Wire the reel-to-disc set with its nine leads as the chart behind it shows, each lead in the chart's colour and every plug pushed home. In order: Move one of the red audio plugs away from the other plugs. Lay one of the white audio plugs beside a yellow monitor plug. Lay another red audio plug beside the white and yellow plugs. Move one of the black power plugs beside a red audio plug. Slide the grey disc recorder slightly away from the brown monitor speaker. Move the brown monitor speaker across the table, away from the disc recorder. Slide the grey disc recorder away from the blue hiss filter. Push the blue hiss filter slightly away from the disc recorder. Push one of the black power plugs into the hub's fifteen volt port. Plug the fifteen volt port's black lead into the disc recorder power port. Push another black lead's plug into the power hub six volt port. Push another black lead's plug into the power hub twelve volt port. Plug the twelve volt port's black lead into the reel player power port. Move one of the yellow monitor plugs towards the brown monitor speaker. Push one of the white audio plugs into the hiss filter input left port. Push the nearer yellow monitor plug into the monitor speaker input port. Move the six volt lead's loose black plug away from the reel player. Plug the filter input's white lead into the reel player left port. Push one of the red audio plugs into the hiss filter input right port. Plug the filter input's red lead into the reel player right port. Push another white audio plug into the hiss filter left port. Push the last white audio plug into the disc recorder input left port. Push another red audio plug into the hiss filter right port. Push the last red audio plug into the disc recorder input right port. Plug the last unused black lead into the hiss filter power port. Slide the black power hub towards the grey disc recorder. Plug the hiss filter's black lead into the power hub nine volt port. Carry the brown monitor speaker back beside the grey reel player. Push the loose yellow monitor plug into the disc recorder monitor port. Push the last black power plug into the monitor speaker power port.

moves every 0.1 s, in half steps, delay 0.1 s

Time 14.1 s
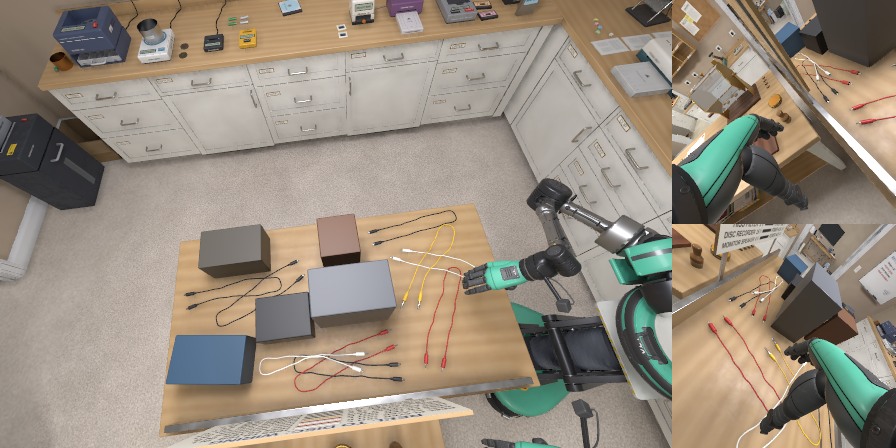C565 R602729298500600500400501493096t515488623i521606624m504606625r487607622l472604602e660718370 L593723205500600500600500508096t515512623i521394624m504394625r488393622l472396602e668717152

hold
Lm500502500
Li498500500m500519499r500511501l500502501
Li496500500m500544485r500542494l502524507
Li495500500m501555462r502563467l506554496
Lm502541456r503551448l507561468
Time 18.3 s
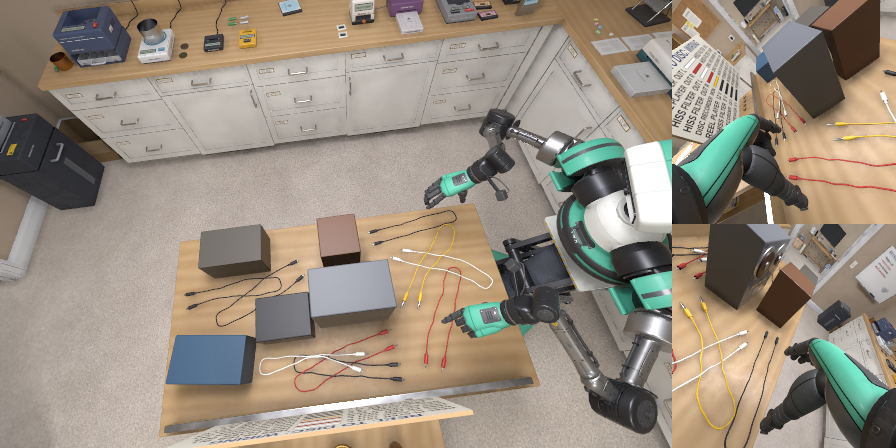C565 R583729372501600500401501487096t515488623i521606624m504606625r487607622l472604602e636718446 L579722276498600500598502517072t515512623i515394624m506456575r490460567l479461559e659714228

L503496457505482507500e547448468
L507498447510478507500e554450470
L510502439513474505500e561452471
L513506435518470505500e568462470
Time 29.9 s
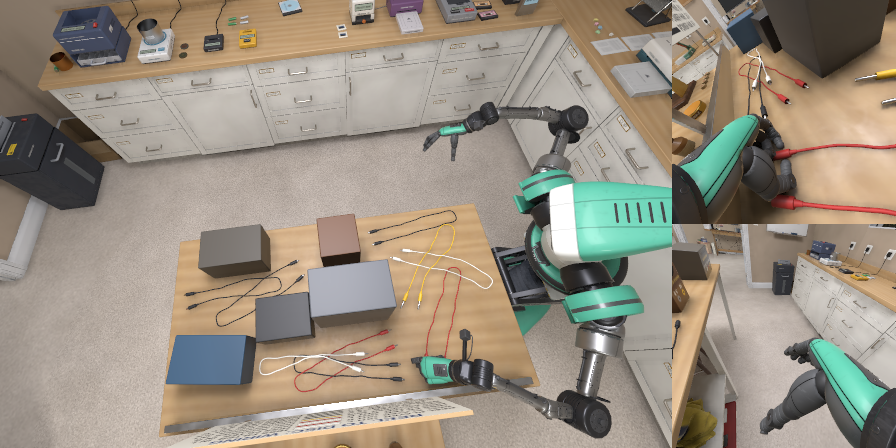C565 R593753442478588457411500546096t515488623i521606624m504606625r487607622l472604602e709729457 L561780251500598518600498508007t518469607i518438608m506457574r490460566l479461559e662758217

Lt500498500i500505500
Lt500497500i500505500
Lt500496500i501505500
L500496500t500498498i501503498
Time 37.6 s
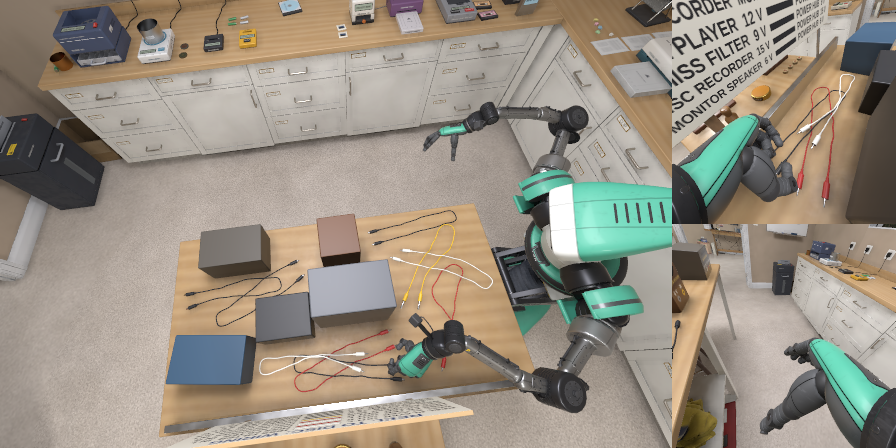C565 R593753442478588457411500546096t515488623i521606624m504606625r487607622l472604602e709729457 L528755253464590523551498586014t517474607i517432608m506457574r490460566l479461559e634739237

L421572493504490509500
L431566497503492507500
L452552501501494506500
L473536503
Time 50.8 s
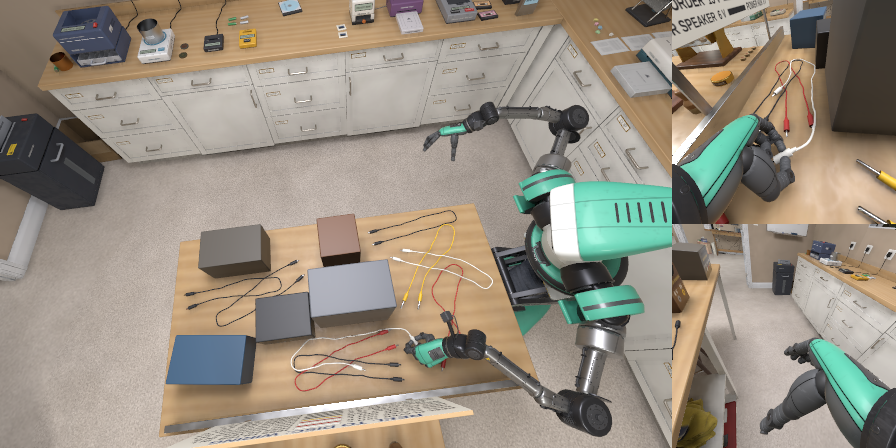C565 R593753442478588457411500546096t515488623i521606624m504606625r487607622l472604602e709729457 L552773266476590537583499556001t518465606i519443608m506455563r490457556l478458551e657748219

L544502516502536499500
L525506511499536498500
L505510507500534500500
L490514502502528499500
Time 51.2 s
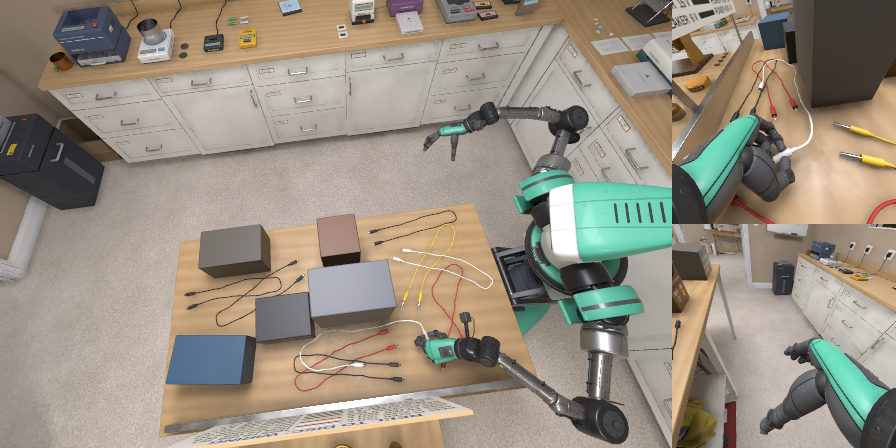C565 R593753442478588457411500546096t515488623i521606624m504606625r487607622l472604602e709729457 L562774269486590541594499534001t518465606i519443608m506455563r490457556l478458551e665748215

L484516498502522499500
L488516499500512500500
L497518499500504500500
L500516500
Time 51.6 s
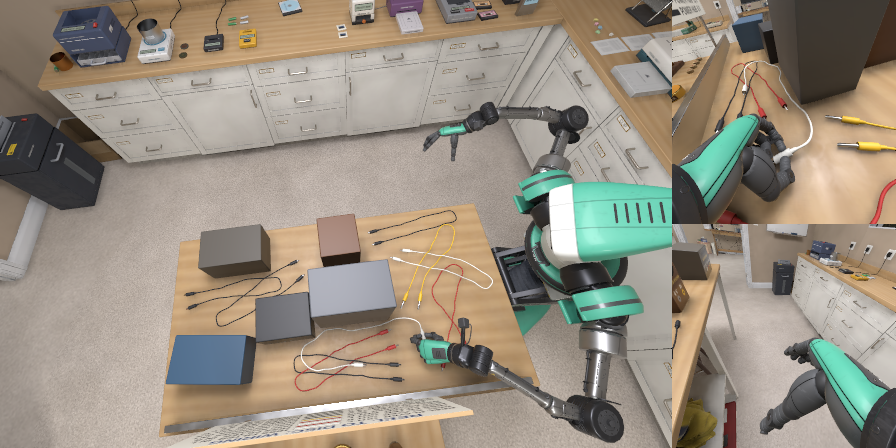C565 R593753442478588457411500546096t515488623i521606624m504606625r487607622l472604602e709729457 L559778269493590543598498518001t518465606i519443608m506455563r490457556l478458551e663750216

L500510500
hold
L499508498
hold
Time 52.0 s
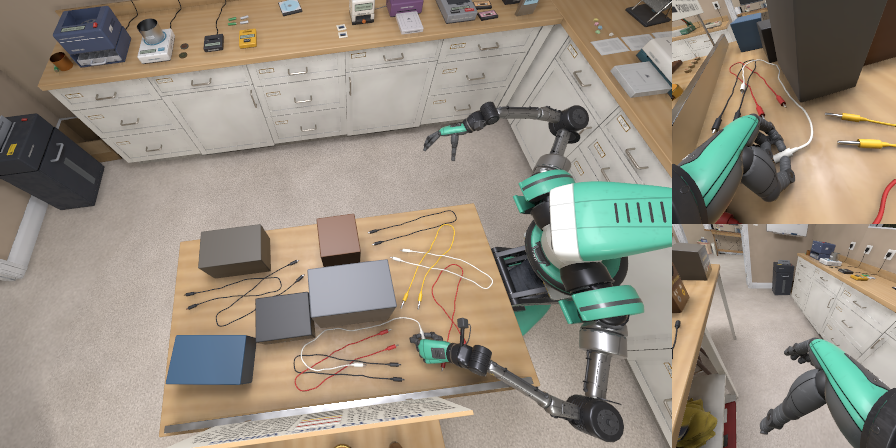C565 R593753442478588457411500546096t515488623i521606624m504606625r487607622l472604602e709729457 L559779269493590543598499518001t518465606i519443608m506455563r490457556l478458551e663750216

hold
hold
hold
hold
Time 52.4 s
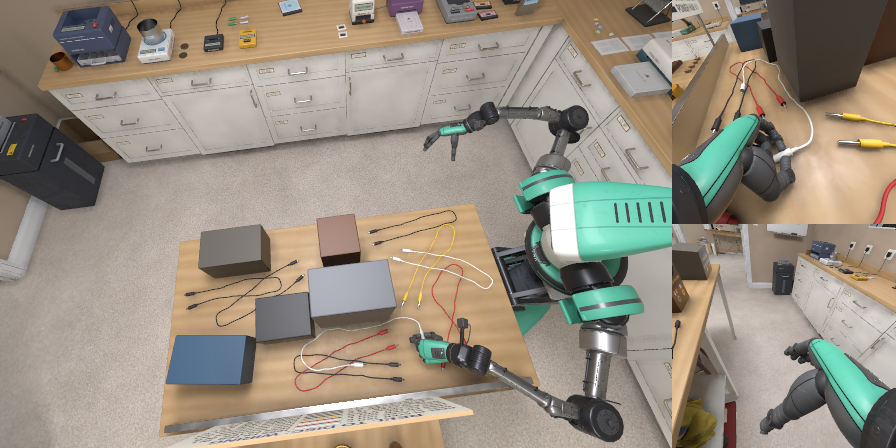C565 R593753442478588457411500546096t515488623i521606624m504606625r487607622l472604602e709729457 L559779269493590543598499518001t519465606i519443608m506455563r490457556l478458551e663750216

hold
hold
hold
hold
hold
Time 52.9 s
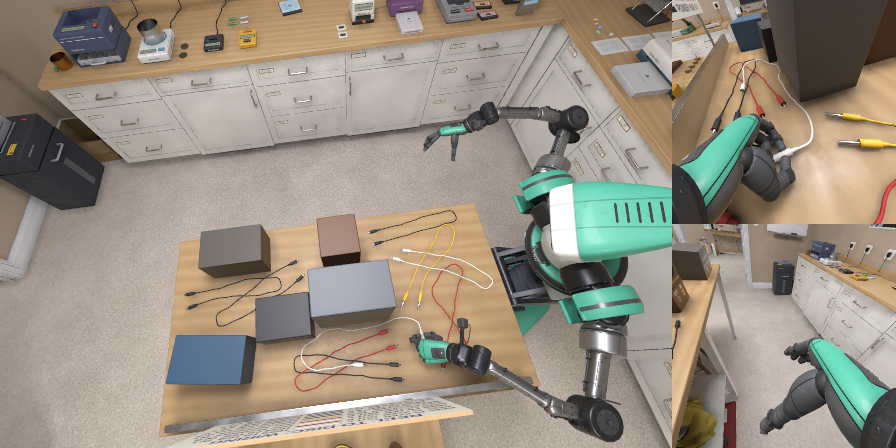C565 R593753442478588457411500546096t515488623i521606624m504606625r487607622l472604602e709729457 L559779269493590543598499518000t519464605i519443608m506455563r490457556l478458551e663750216

hold
Lt502483491
L502504499
L505500502
L508496508
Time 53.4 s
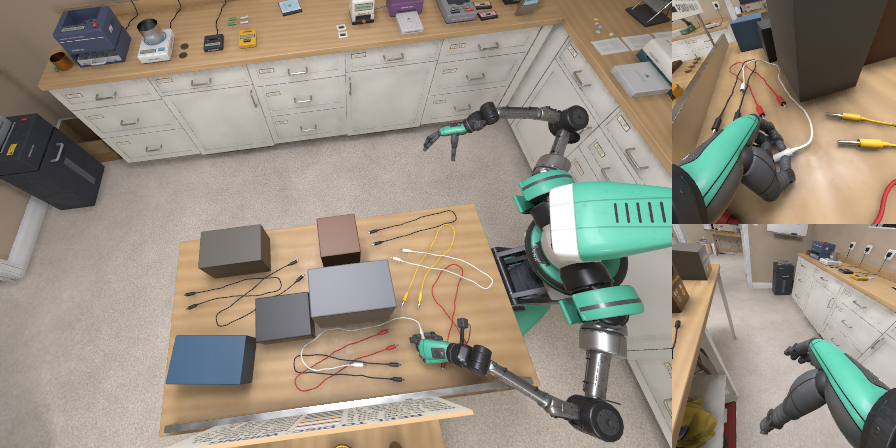C565 R593753442478588457411500546096t515488623i521606624m504606625r487607622l472604602e709729457 L560779269493590543598499518000t519464605i519443608m506455563r490457556l478458551e663750216

L514488516500494500500
L519484524500488500500
L520486526497478499500
L520494526497470497500
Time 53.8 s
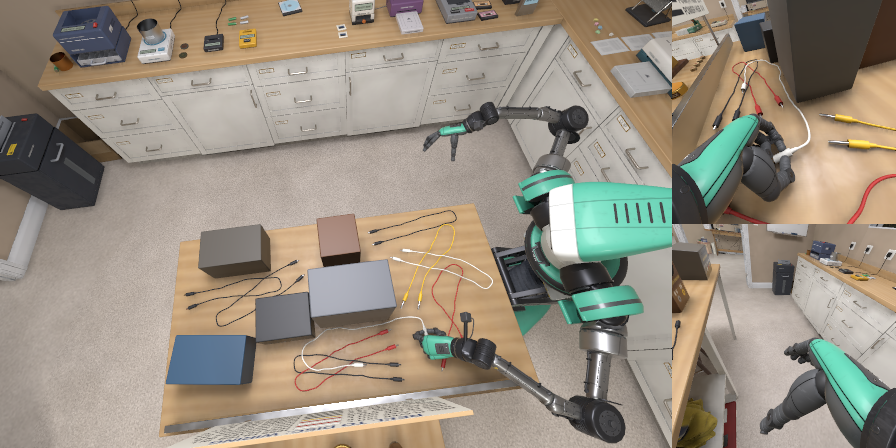C565 R593753442478588457411500546096t515488623i521606624m504606625r487607622l472604602e709729457 L562777273491590543597498524000t519464606i519443608m506455563r490457556l478458551e664750216

L518498527497466497500
L517500530497464499500
L517500530496464500500e473492512
L517500528495464498500
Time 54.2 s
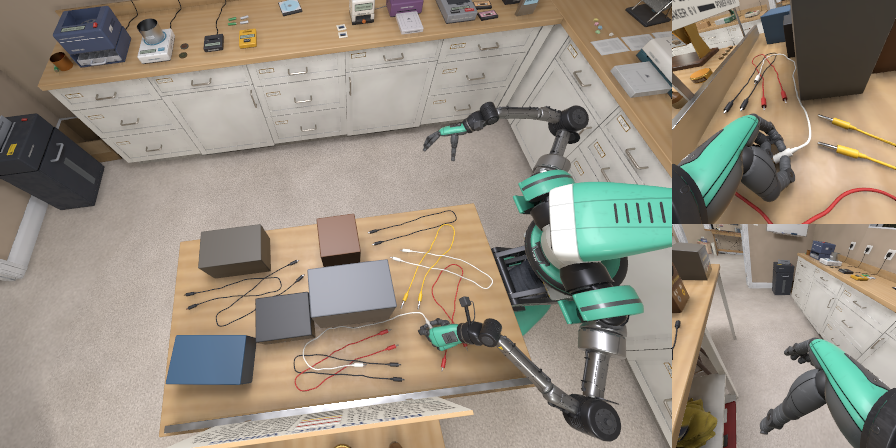C565 R593753442478588457411500546096t515488623i521606624m504606625r487607622l472604602e709729457 L566777279482591537588498547000t519464606i519443608m506455563r490457556l478458551e661749217

L517498528497464497500
L517500528498464496500
L515502524497468497500
L513506520497474497500
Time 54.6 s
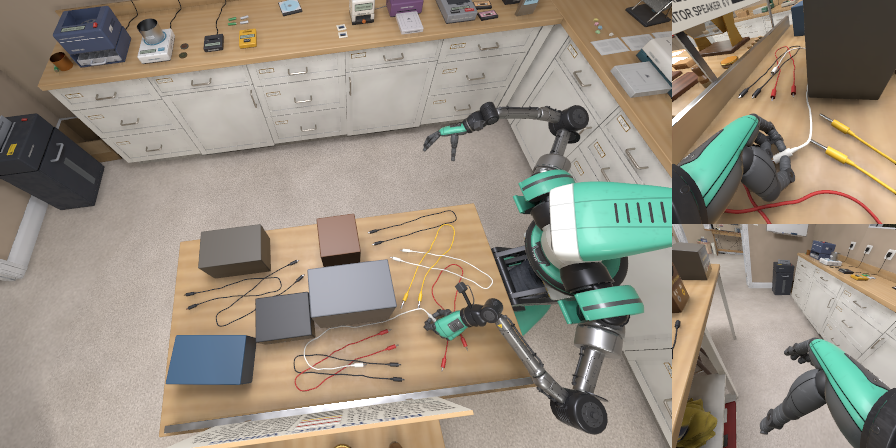C565 R593753442478588457411500546096t515488623i521606624m504606625r487607622l472604602e709729457 L569777284475592530573498569000t519464606i519443608m506455563r490457556l478458551e654749220

L508512514497484499500
L503516507499492498500
L502514504
L500510500
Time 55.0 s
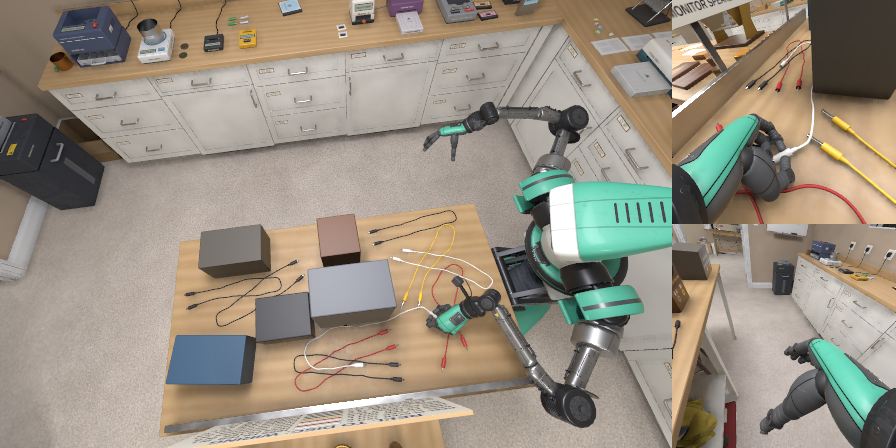C565 R593753442478588457411500546096t515488623i521606624m504606625r487607622l472604602e709729457 L570779287472593526565498576000t519464606i519443608m506455563r490457556l478458551e648749224

L502508499
hold
hold
hold
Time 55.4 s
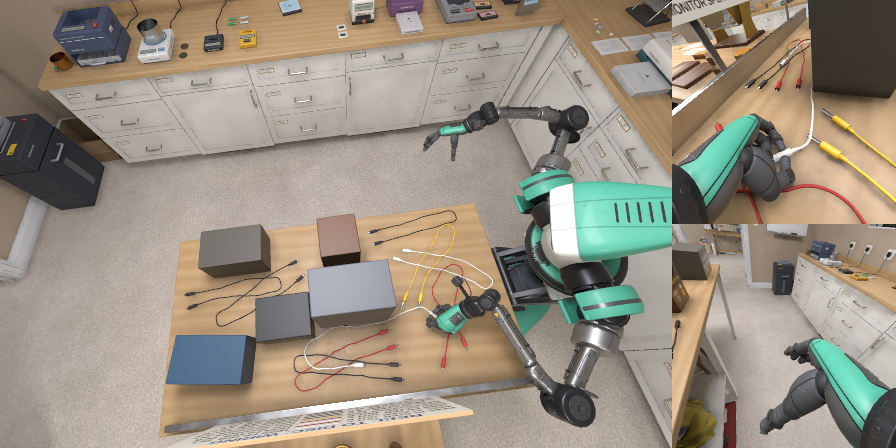C565 R593753442478588457411500546096t515488623i521606624m504606625r487607622l472604602e709729457 L570780287472593525565498576000t519464606i519443608m506455563r490457556l478458551e648750224

L500506500500500500500
hold
hold
hold
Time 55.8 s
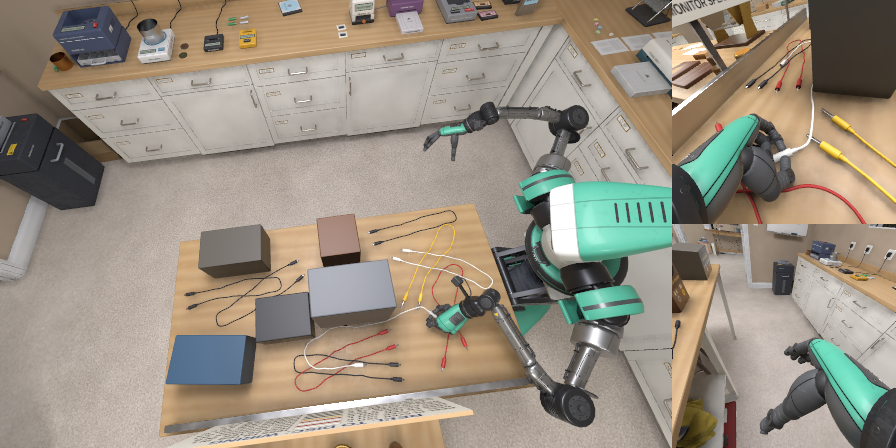C565 R593753442478588457411500546096t515488623i521606624m504606625r487607622l472604602e709729457 L570780287472593525565499576000t519464606i519443608m506455563r490457556l478458551e648750224

hold
L500500500
hold
hold
hold
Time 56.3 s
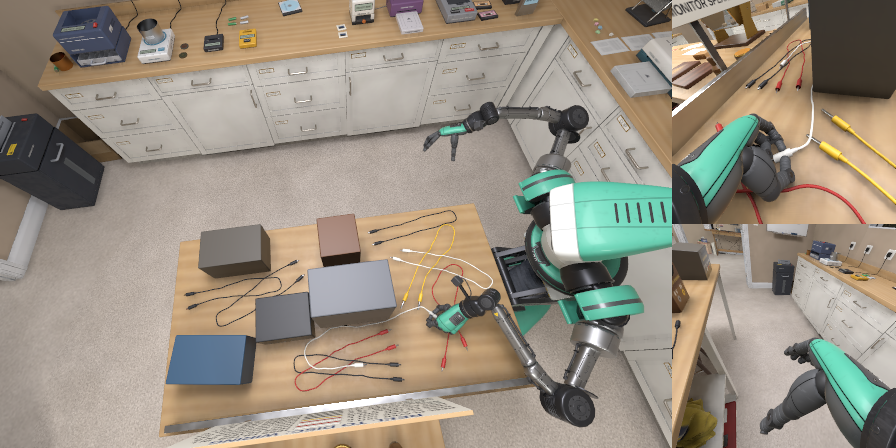C565 R593753442478588457411500546096t515488623i521606624m504606625r487607622l472604602e709729457 L570779287472593525565499576001t519464606i519443608m506455563r490457556l478458551e648750224

L500500500
hold
L500500500
hold
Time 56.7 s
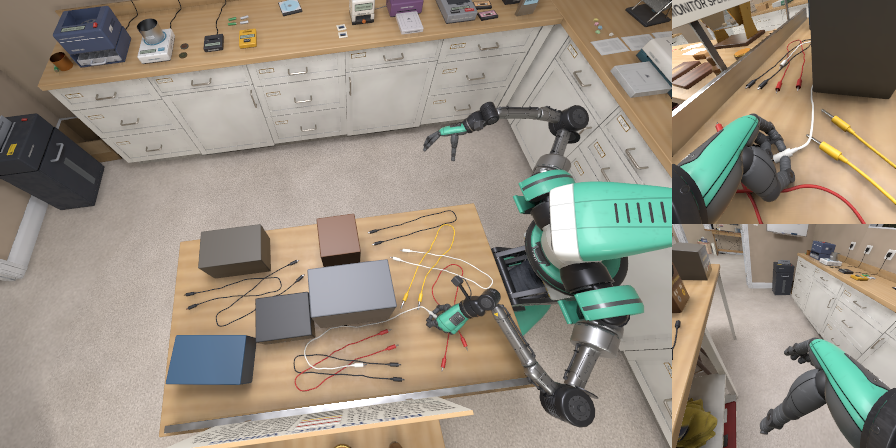C565 R593753442478588457411500546096t515488623i521606624m504606625r487607622l472604602e709729457 L570779287472593525565498576001t518464606i519443608m506455563r490457556l478458551e648750224

L500500500
hold
Li504518487
hold
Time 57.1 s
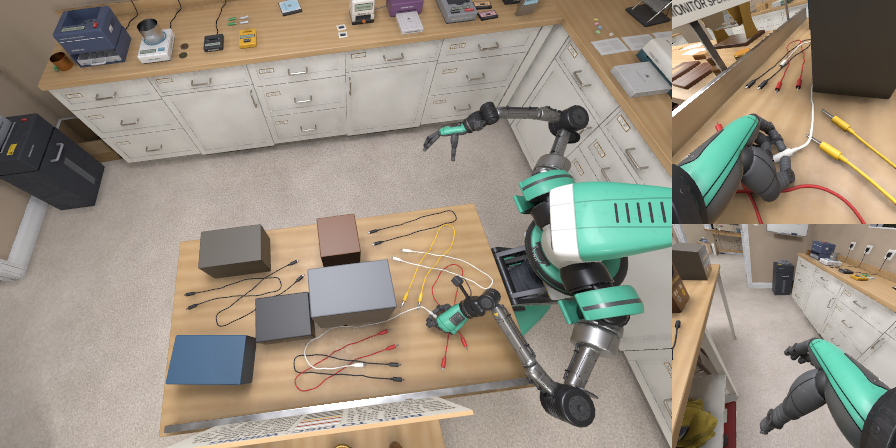C565 R593753442478588457411500546096t515488623i521606624m504606625r487607622l472604602e709729457 L570779287473593525565498576000t518464606i519443608m506455563r490457556l478458551e648750224

L500500500
Lt501490496i502510494
Lt500499500i500501500
Lt500501500i500499500
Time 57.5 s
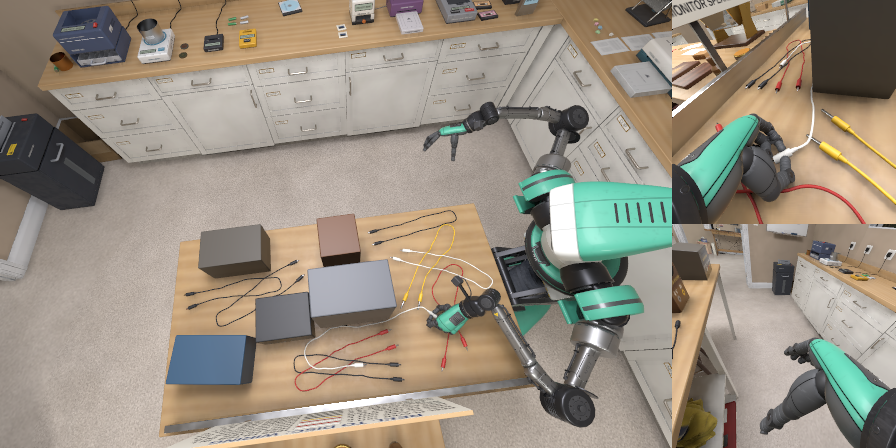C565 R593753442478588457411500546096t515488623i521606624m504606625r487607622l472604602e709729457 L570779287473593525565498576001t518465606i518443608m506455563r490457556l478458551e648750224

Lt500502500i500498500
Lt500502500i500498500
Lt500503500i500498500
Lt499508499i499491499m500501504r500501502l500500501
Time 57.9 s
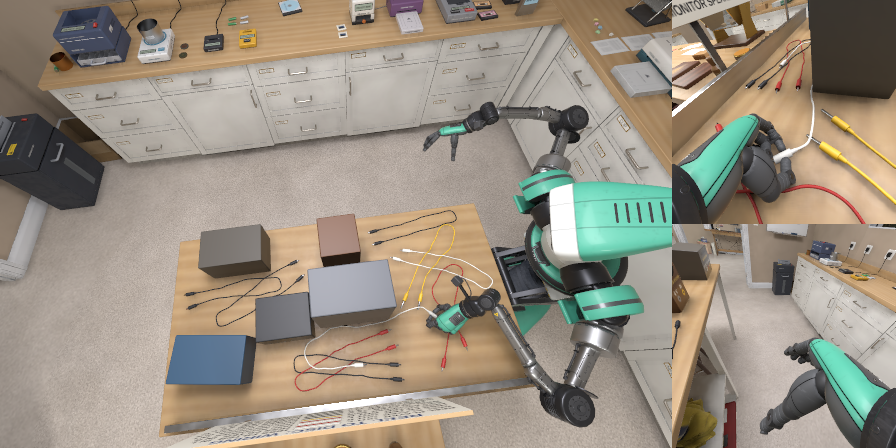C565 R593753442478588457411500546096t515488623i521606624m504606625r487607622l472604602e709729457 L570779287473593525565498576004t518467606i518441608m506455563r490457556l478458551e648750224

Lt499509500m500501506r500502506l500500503
Lt499504500m500500506r500502504l501501503
Lm500500506r500503504l501502505
Lm500501505r500502504l501501503
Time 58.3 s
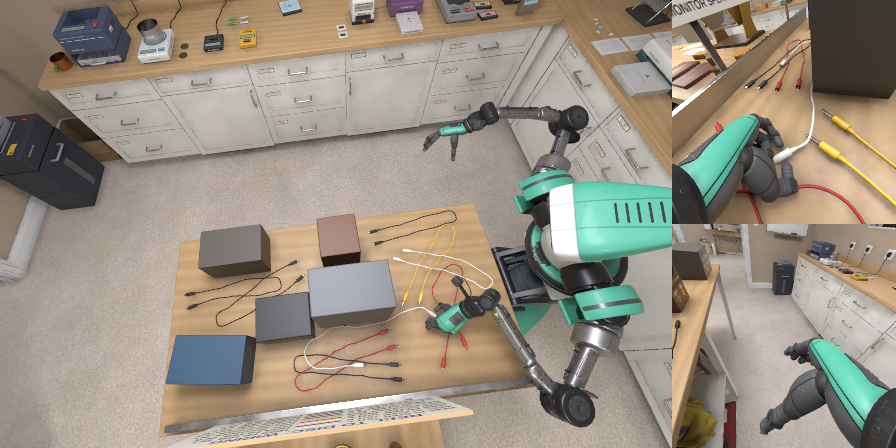C565 R593753442478588457411500546096t515488623i521606624m504606625r487607622l472604602e709729457 L570779287473593525565498576016t517475606i517433608m506456568r490459560l478459554e648750224

Lm500501504
Ll500500502
Lm500500501r500500502
L500498500
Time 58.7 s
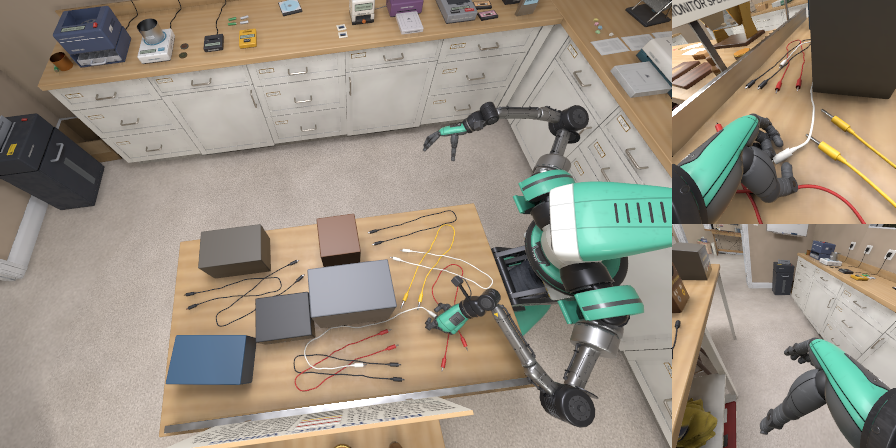C565 R593753442478588457411500546096t515488623i521606624m504606625r487607622l472604602e709729457 L570779287473593525565498576015t517474606i517432608m506457574r490461564l478460557e648750224

L502492499r500499501l500500501
L505478498500498500500r500499501l501501501
L514456496501492502500l501501501
L524436494502486504500
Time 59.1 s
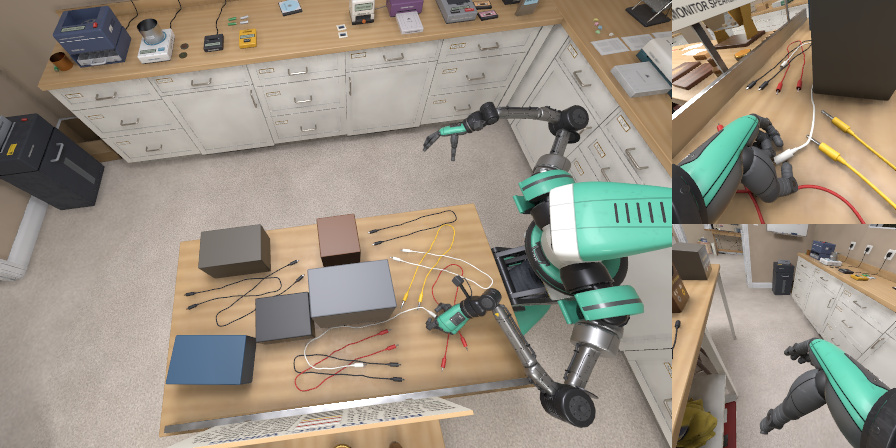C565 R593753442478588457411500546096t515488623i521606624m504606625r487607622l472604602e709729457 L570777286472593525565498576014t517474606i517432608m506457574r490460565l478460559e648749224

L537420490502480504500
L547410488503474503500e497454503
L551406486504472505500e505430502
L546408484502472504500e512418501
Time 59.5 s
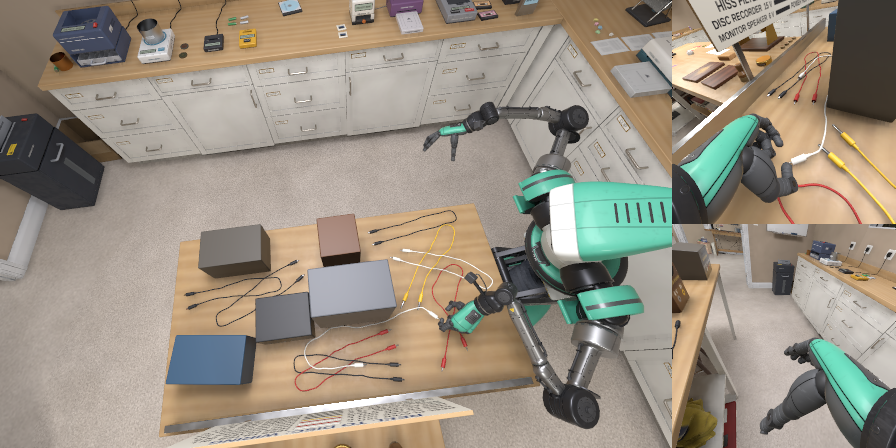C565 R593753442478588457411500546096t515488623i521606624m504606625r487607622l472604602e709729457 L577762285466591523554498584014t517474606i517432608m506457574r490460566l479461559e648743224

L535410476499476498500e519414503
Re500498500 L514424468498480495500e522422506
L484450459497486493500e521442504
L454486459498492495500e511464506
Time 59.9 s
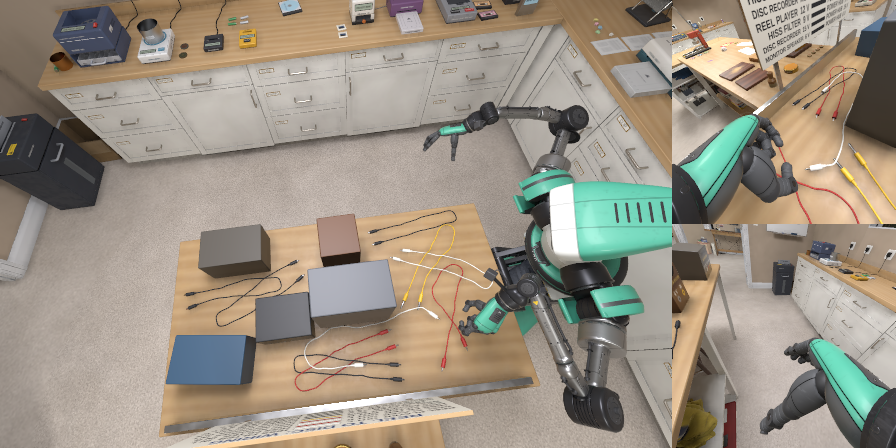C565 R593753442478588457411500546096t515488623i521606624m504606625r487607622l472604602e709729457 L584743280462591517538498592014t517474606i517432608m506457574r490460566l479461559e651726225

L430522461500494500500e503492501
L421546465502494504500e488512503
L417556464502494505500e480524504
L416558467501494508500e480524504
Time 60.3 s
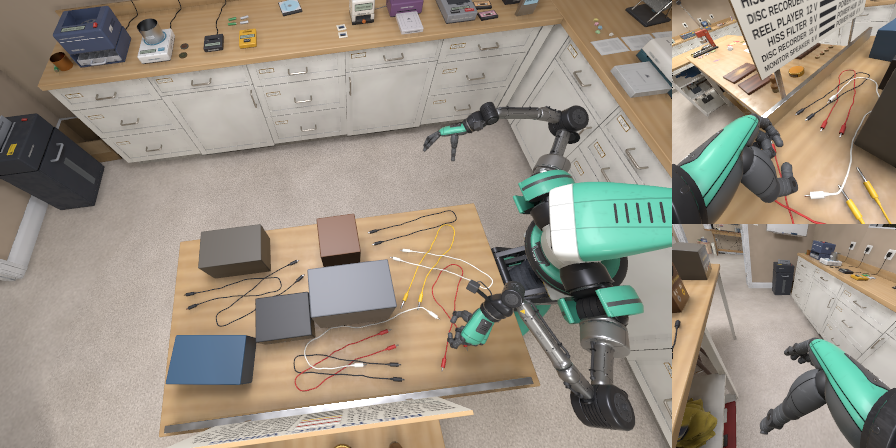C565 R593753442478588457411500546096t515488623i521606624m504606625r487607622l472604602e709729457 L570747270463592515532498595014t517474606i517432608m506457574r490460566l479461559e651724226

L416562467501494508500e477530508
L414558468501494508500e473526512
L416558467503494507500e473532512
L419560470503496507500
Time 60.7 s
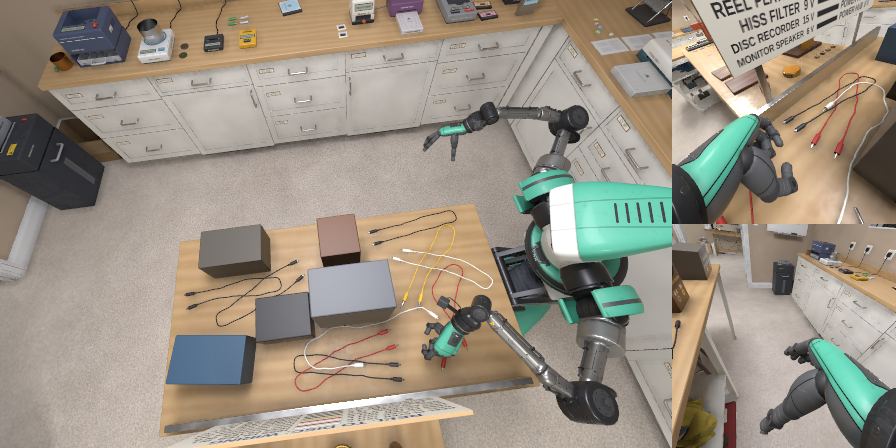C565 R593753442478588457411500546096t515488623i521606624m504606625r487607622l472604602e709729457 L554757264458590514529498596014t517474606i517432608m506457574r490460566l479461559e646728227

L425558474501496508500
L439552481501496506500
L461540491
L479524498
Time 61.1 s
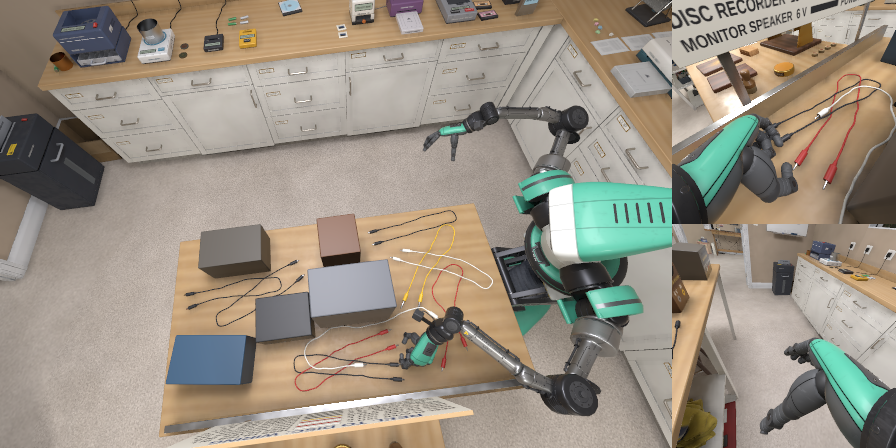C565 R593753442478588457411500546096t515488623i521606624m504606625r487607622l472604602e709729457 L538770257455588514525498597014t517474606i517432608m506457574r490460566l479461559e639735232

hold
hold
L501500502501500502500
hold
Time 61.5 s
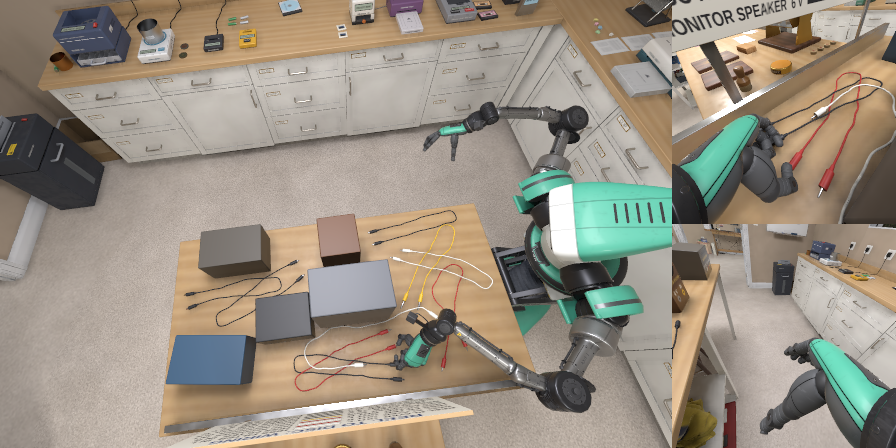C565 R593753442478588457411500546096t515488623i521606624m504606625r487607622l472604602e709729457 L536772257454588514526498597014t517474606i517432608m506457574r490460566l479461559e639736232

hold
L496506502
L490512502499500498500
L486522504
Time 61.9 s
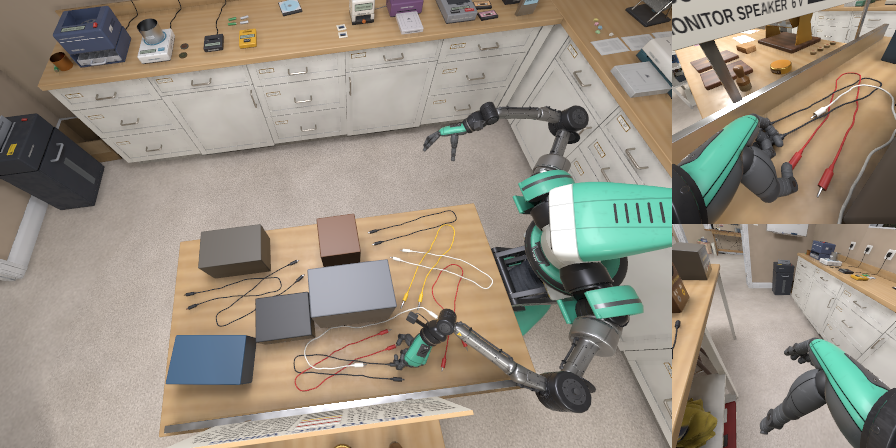C565 R593753442478588457411500546096t515488623i521606624m504606625r487607622l472604602e709729457 L536773258454587514525498597014t517474606i517432608m506457574r490460566l479461559e639736232

L485528505499502498500
L486528504e490502511
L490524502e492502508
L496516502
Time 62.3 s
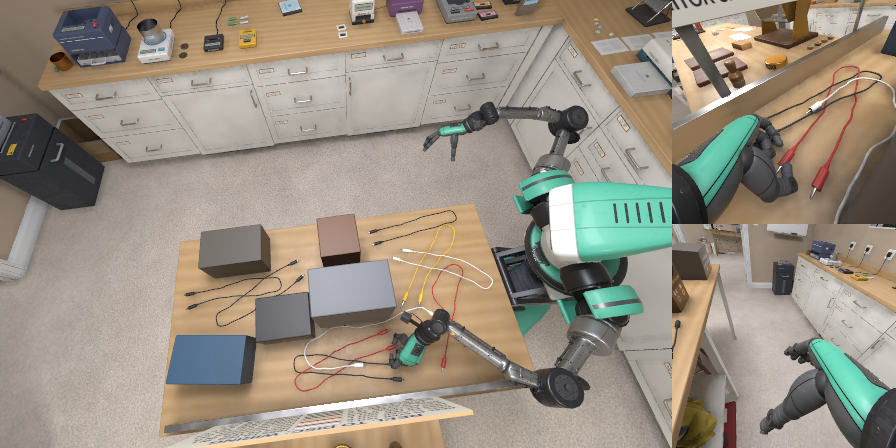C565 R593753442478588457411500546096t515488623i521606624m504606625r487607622l472604602e709729457 L533778258455588514526498596014t517474606i517432608m506457574r490460566l479461559e636737235

L498514501
hold
Li499500501
Li499500502
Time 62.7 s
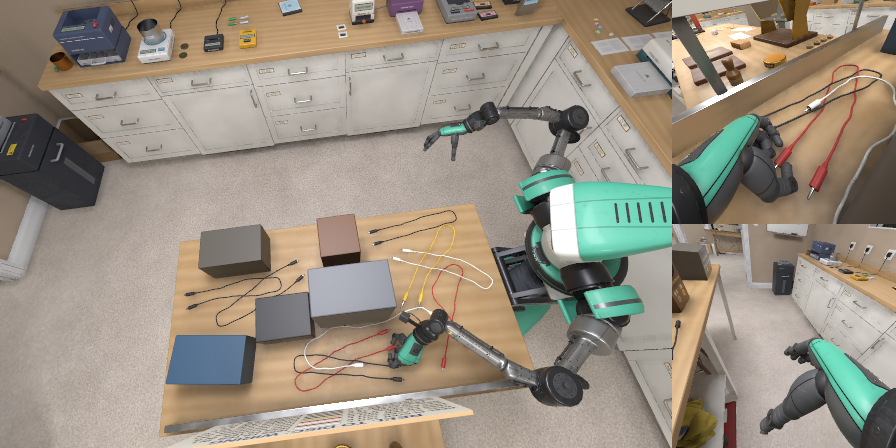C565 R593753442478588457411500546096t515488623i521606624m504606625r487607622l472604602e709729457 L532779258454588514526499596014t517474606i518432607m506457574r490460566l479461559e636738235

hold
Lt500498501i500501502
L500506500t500495500i500504501
L501502502
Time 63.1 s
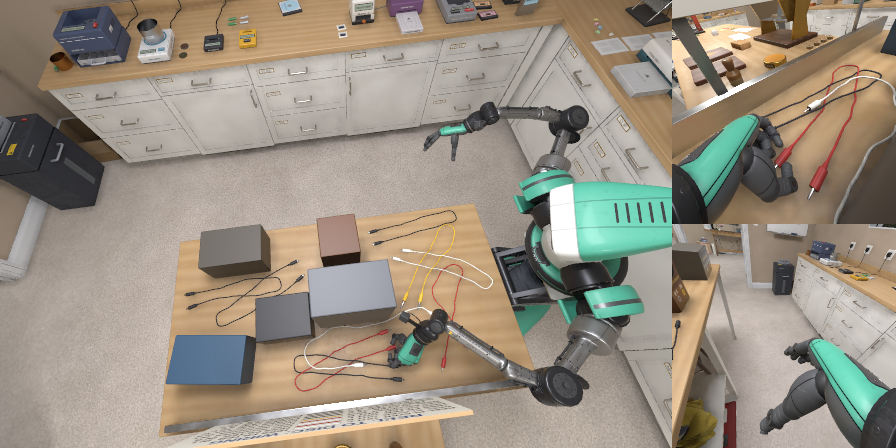C565 R593753442478588457411500546096t515488623i521606624m504606625r487607622l472604602e709729457 L532779258454588513526499596013t517473606i517433607m506457574r490460566l479461559e636738235

Li500505501
L499502503t500498500i500505500
Li500505500
Lt500498500i500505500
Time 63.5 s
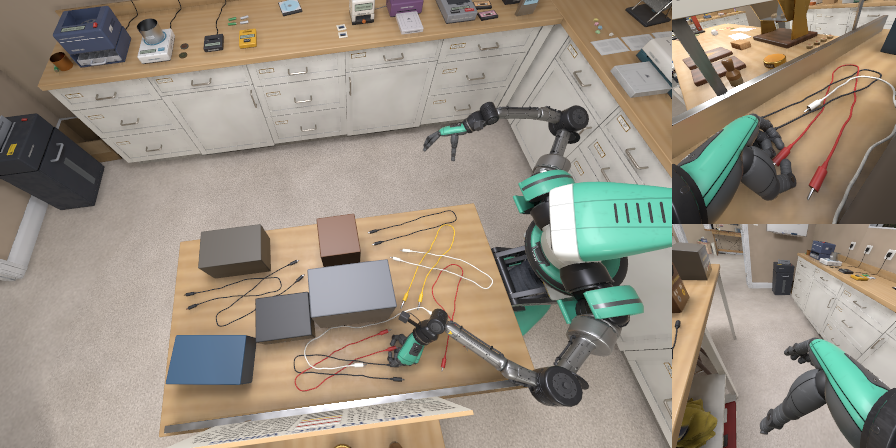C565 R593753442478588457411500546096t515488623i521606624m504606625r487607622l472604602e709729457 L532779258455588514526499596006t517468606i518439608m506457574r490460566l479461559e636738235

Lt500502500i500501500
Lt501495497i501505497m500500499r500500499l500500499
L500500500t501488493i502511493m500500497r500500497l500500497
L500496500t502483491i503515491
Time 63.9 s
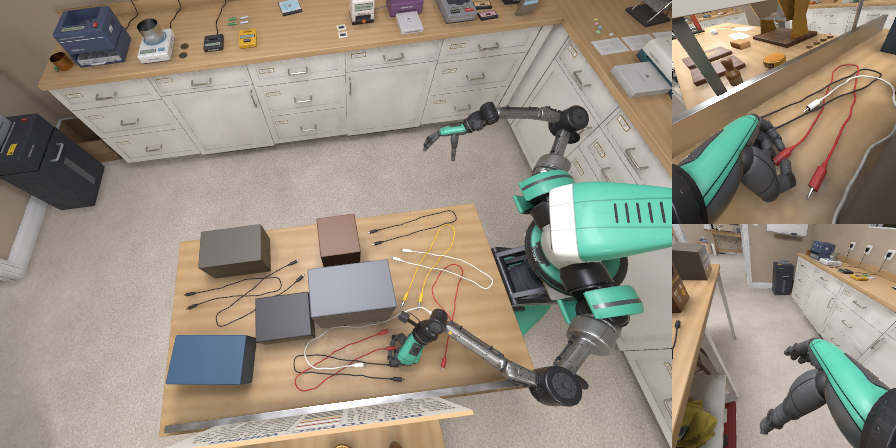C565 R593753442478588457411500546096t515488623i521606624m504606625r487607622l472604602e709729457 L532779259455588514526498596003t518467605i518441607m506457573r491460565l479461559e636738235

L502488499t501490495i502510494m500500497r500500497l501499497
L502486499t501490497i502511495m500500497r500500497l501499497
L500486500t501493498i501509496m500500497
L500490500t501496499i501507497m500500497r499500497l500500498
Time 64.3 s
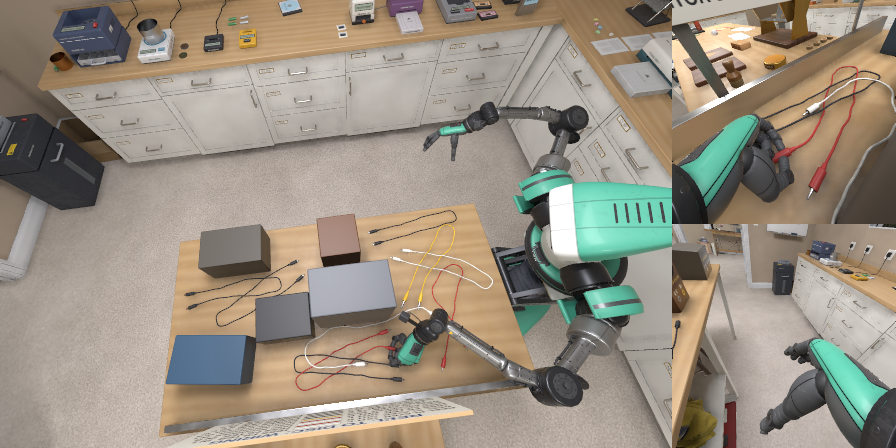C565 R593753442478588457411500546096t515488623i521606624m504606625r487607622l472604602e709729457 L532778259455588514526498596000t517464604i519443607m506456569r491460561l479460555e636737235

Lm500500497r499500497l500500498
Lm500500497l500500498
Lt501495498m500500497r500499498l500499498
hold
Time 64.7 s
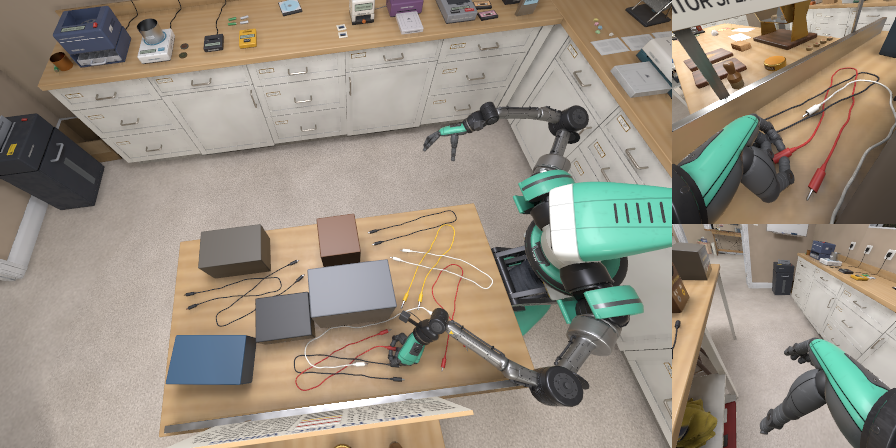C565 R593753442478588457411500546096t515488623i521606624m504606625r487607622l472604602e709729457 L532777259455588514526498596001t517465605i518442607m507456565r490460558l479460552e636737235

hold
Lm500499499r500499499l500499499
hold
L503498501
